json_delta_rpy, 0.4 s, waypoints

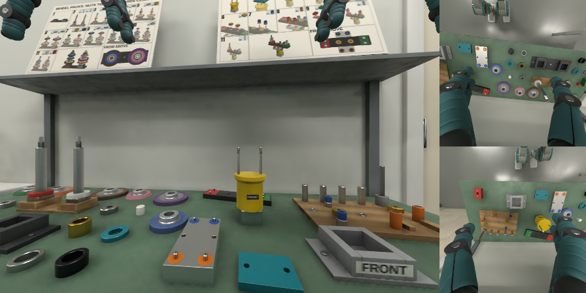R 382 -206 319, 0 0 -100, 0 100 0, 126, tips 0 -75 146, 12 74 147, -12 74 147. L 380 211 320, 1 0 -100, 0 100 0, 126, tips 0 75 145, 12 -74 147, -12 -74 147. Base. Head 2 0. Camera 190 2 160, 100 3 0, 3 -100 0

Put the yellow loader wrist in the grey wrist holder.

{"right": {"position": {"x": -1.0, "y": 0.6, "z": 0.1}, "rotation": {"roll": -0.1, "pitch": 0.3, "yaw": 0.1}}, "left": {"position": {"x": -0.6, "y": 0.6, "z": 0.3}, "rotation": {"roll": -0.1, "pitch": -0.1, "yaw": 0.0}}, "base": {"forward": 4.3, "left": -2.9, "turn_left": -1.4}}
